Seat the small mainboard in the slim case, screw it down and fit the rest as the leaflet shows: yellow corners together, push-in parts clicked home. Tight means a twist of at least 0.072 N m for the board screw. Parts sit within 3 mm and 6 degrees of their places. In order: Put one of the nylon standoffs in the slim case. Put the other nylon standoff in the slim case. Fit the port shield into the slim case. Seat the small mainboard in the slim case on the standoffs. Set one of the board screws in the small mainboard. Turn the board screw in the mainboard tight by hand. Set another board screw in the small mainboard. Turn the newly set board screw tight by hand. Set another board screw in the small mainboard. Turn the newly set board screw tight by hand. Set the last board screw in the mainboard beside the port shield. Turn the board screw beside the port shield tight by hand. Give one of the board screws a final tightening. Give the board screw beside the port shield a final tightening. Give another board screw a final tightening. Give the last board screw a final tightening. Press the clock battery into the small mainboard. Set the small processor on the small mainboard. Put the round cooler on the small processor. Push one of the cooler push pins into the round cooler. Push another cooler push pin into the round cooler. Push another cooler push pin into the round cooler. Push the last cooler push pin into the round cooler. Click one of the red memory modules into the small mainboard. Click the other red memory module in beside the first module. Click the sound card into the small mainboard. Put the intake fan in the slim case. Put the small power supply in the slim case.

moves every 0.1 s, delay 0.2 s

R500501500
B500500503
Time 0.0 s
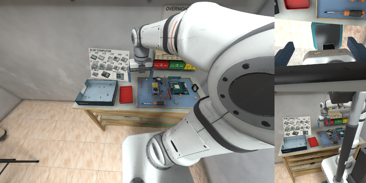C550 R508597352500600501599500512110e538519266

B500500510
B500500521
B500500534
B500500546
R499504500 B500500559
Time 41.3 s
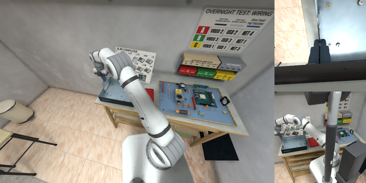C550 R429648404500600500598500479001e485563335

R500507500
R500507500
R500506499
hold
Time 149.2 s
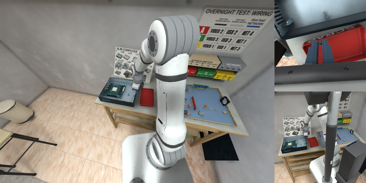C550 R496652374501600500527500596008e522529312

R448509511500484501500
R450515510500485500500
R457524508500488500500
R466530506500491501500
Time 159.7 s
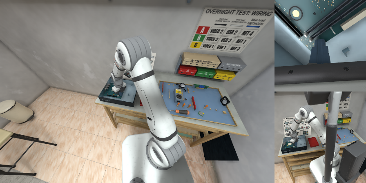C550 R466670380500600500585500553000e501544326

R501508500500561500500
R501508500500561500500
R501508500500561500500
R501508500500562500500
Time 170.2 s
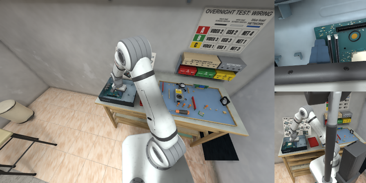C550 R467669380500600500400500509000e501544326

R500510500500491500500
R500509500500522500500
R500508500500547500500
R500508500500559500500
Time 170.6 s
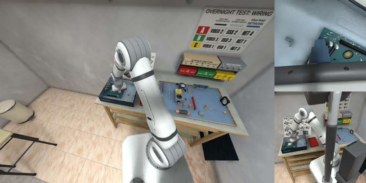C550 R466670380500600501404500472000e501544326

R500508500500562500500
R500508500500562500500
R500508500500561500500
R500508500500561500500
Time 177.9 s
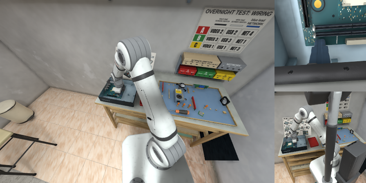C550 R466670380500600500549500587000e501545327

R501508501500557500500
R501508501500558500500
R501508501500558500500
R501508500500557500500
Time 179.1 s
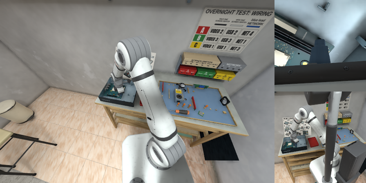C550 R466670380500600500523500403000e501545327

hold
hold
R501505500
R502502500500500499514
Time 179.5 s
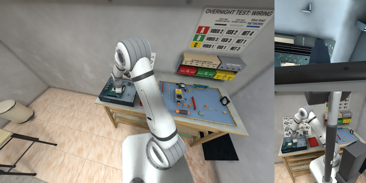C550 R466670380499600500503500400000e501544327

hold
R500502500
hold
hold
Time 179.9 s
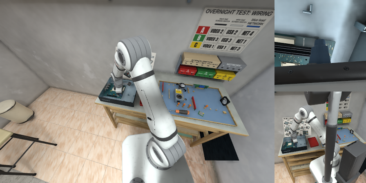C550 R467670379500600500503500400007e501544326

hold
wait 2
R500507500
R500509500500500500486
hold
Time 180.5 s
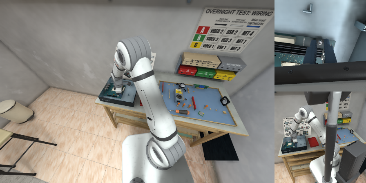C550 R467670380500600500503500400014e501544326

hold
hold
hold
hold
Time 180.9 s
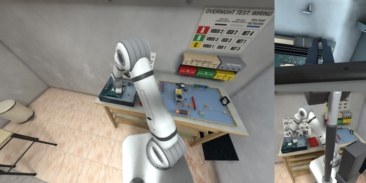C550 R467671379500600500503500400007e500545327

R500504500500515500500
R500504500500530500500
R500504500500535500500
R500504500500533500500
R500504500500521500500
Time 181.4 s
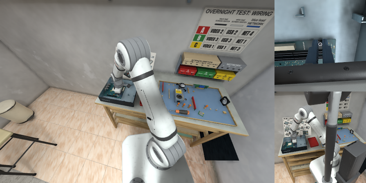C550 R467671379500600500469500405008e500545327

hold
hold
hold
R501504500500500500515
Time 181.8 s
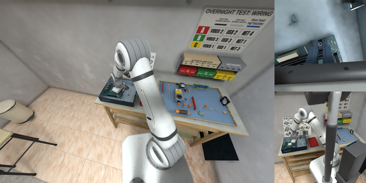C550 R467671379500600500452500412007e501545327

R501504500500500500505
hold
hold
hold
hold
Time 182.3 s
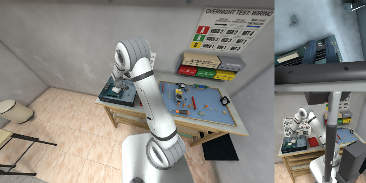C550 R467671379500600500452500412012e501545327

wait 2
R501492500
R505480499500500500510
R517471496500498500500
R530470494500496500500
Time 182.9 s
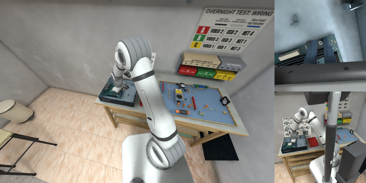C550 R469664379500600500452500412017e503542324

R542477493500494500500
R551487491500493500500
R555496490500493500500
R555501489500492500500
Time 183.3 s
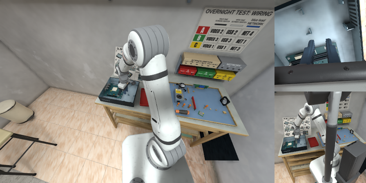C550 R485655376500600500459500409022e514533316

R555504489500492500500
R556504490500492499500
R556504490499492499500
R556504490500491499500
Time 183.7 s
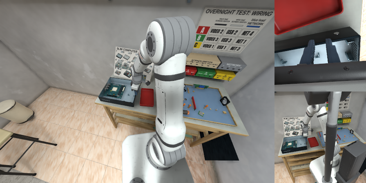C550 R509654372499600501470500405022e526528311

R556504490500491499500
R556504490500491500500
R556504490500490500500
R556504490500490499500
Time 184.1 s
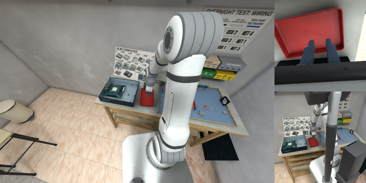C550 R533654368499600500483500401022e536526307

R556504490500490499500
R556504490500489499500
R556504490500489499500
R556504490499490499500
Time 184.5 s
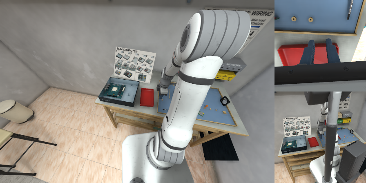C550 R560654362499600501500501400022e544525304

R556505491499490499500
R557505491500489499500
R557504491500489499500
R556504490500490499500
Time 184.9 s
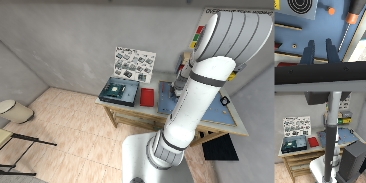C550 R581654359499600500514500401022e554526304

R556505491500491500500
R557504491500491500500
R557504490500491499500
R557504490500491499500
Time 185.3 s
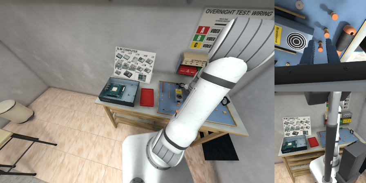C550 R608654354499600501529501404022e565529304

R557505491500491499500
R557506491499491499500
R556507490499492499500
R556508490500493499500
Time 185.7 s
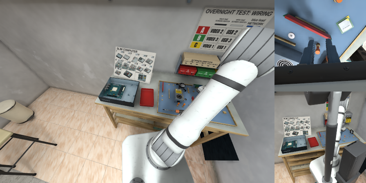C550 R629654350499600500540500409022e577534305

R556511491500493500500
R555514491500493500500
R550519491500494499500
R543522492500496499500
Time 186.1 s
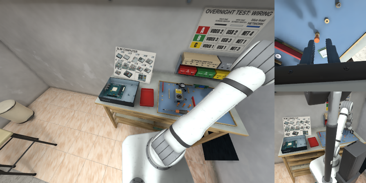C550 R653657346499600500550501413022e592543305

R529524495500498499500
R516524498
R506516500
hold
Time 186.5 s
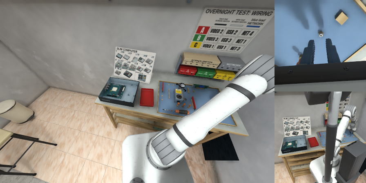C550 R666665343500600500553500415022e602552307

hold
hold
R500510500500500500496
R500515501
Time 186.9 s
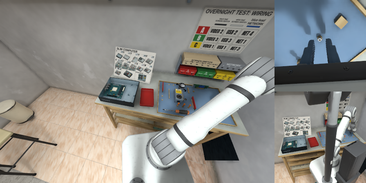C550 R667666343500600500553500415022e602553307

R500516501
R499513500
R499509500
hold
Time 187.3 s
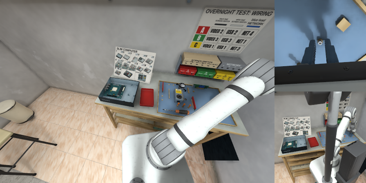C550 R667671344500600500553500415018e604555308

R500504500
hold
R500504500500500500482
hold
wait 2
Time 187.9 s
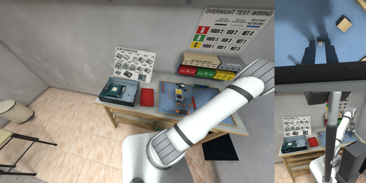C550 R667671344500600500553500415013e604555308

hold
hold
R500498500
R500492500
R500486499
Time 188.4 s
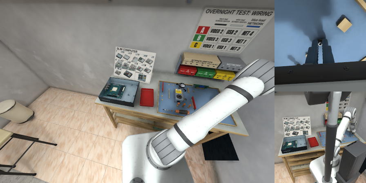C550 R667671344500600500553500415008e604555308

R500486499
R500492500
hold
hold
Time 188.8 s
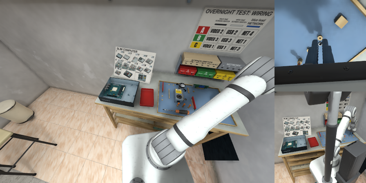C550 R667664344500600500553500415008e601552306

R500504500
R499502500
R495494502
R488486504500499500500
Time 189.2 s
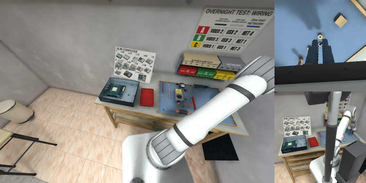C550 R667664344500600500553500415008e601551306

R474483508500496500500
R461485513500493500500
R453490516500490500500
R449494516500488501500
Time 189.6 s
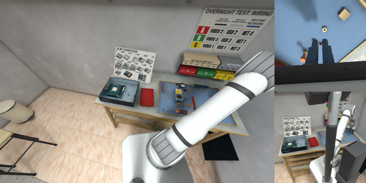C550 R656656347500600500558500419008e593544306

R448498516500487501500
R448499517500486501500
R448501518500486500500
R448502517500486500500
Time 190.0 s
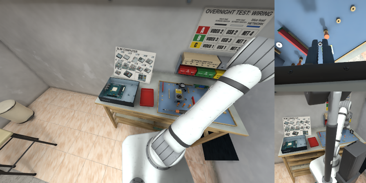C550 R637653353500600500571500429008e580536307

R447503517500485501500
R447504517500484501500
R448504517500484501500
R448504517500483501500
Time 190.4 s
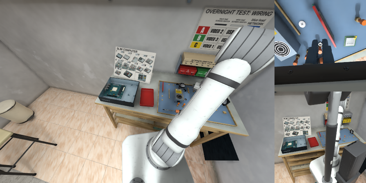C550 R614652361500600500585500447008e568532308

R448504517501483501500
R448504517501483500500
R448503517500482500500
R448503517500481501500
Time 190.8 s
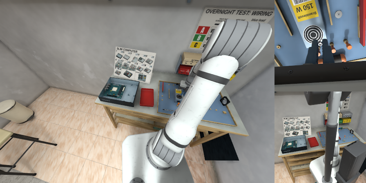C550 R591652368500600500595500469008e558530310

R448504518500481501500
R448504518500481501500
R447504518500480501500
R448504517500480501500
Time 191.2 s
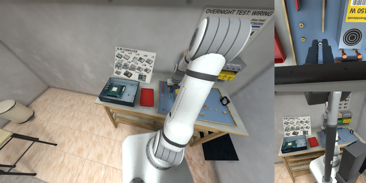C550 R569652376501600500600499497008e548529313

R448504517500481501500
R448504518500481501500
R448504519501480500500
R448504518500480500500
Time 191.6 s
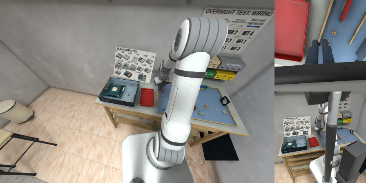C550 R546652383500600500597500526008e539531317

R447503517500481501500
R448504518500482501500
R448504518500482501500
R448504518500482501500
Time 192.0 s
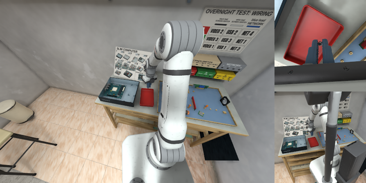C550 R523652391500600500585500553008e530534322

R448504517501483501500
R447504517501484500500
R447504517500484500500
R448504518500484501500
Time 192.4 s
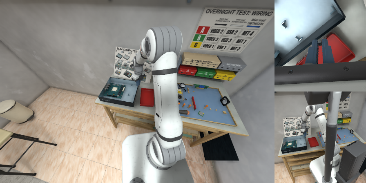C550 R497652399501600500566500575008e519539328

R449505518500485501500
R448506517500486501500
R447508517500486500500
R448509517501486500500
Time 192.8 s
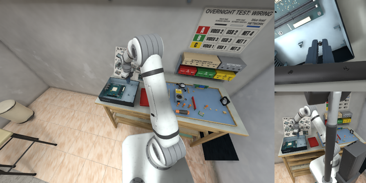C550 R475653407500600500547500588008e508548334

R449512517501486501500
R450515517500487501500
R454521516500490500500
R461526513500493500500
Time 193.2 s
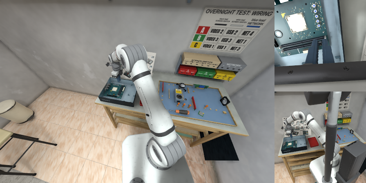C550 R455655413500600500530500595008e495561341

R475526508
R488523504501499501500
R497515501
R499508500
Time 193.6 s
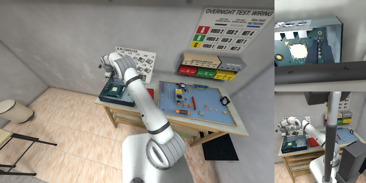C550 R441664418501600500522500598008e488574345

hold
hold
R500509499
R500514498
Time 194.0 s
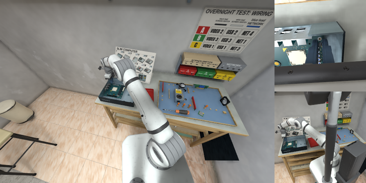C550 R440666418500600500521500598008e488575345

R500514499
R500509500
R500507500
R500506500
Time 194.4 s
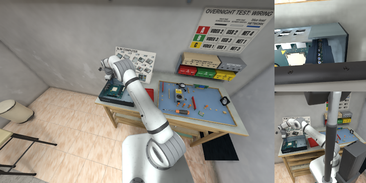C550 R440670418500600500522500598008e487576346

R500507500
hold
R501506500
hold
